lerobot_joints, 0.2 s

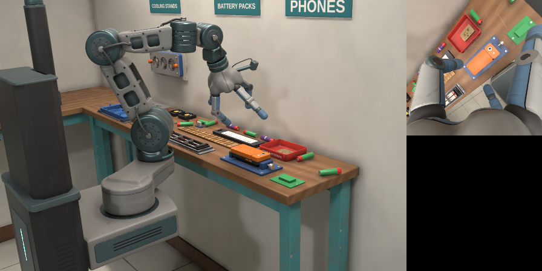R joints -32 73 -32 127 -34 63 173, 457 12 973, 39 0 -92, -92 0 -39, 70, tips 0 -45 157, 124 0 138, 0 44 157, -124 0 138. Torso joints 449. Camera -434 -1061 1347, 55 78 -30, 81 -59 -5
{"j1.pos": -32.3, "j2.pos": 72.7, "j3.pos": -31.9, "j4.pos": 127.0, "j5.pos": -33.9, "j6.pos": 63.0, "j7.pos": 172.8, "grip.pos": 44, "thumb_x.pos": 0.0, "thumb_y.pos": -44.7, "thumb_z.pos": 157.3, "index_x.pos": 123.8, "index_y.pos": 0.0, "index_z.pos": 138.4, "middle_x.pos": 0.0, "middle_y.pos": 44.4, "middle_z.pos": 157.4, "ring_x.pos": -123.8, "ring_y.pos": 0.0, "ring_z.pos": 138.4, "t1.pos": 449.1}

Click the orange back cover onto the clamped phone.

{"j1.pos": -37.8, "j2.pos": 89.8, "j3.pos": -31.4, "j4.pos": 126.4, "j5.pos": -45.8, "j6.pos": 59.7, "j7.pos": 172.8, "grip.pos": 44, "thumb_x.pos": 0.0, "thumb_y.pos": -44.6, "thumb_z.pos": 157.3, "index_x.pos": 123.6, "index_y.pos": 0.0, "index_z.pos": 138.1, "middle_x.pos": 0.0, "middle_y.pos": 45.1, "middle_z.pos": 157.3, "ring_x.pos": -124.0, "ring_y.pos": 0.0, "ring_z.pos": 138.7, "t1.pos": 451.1}
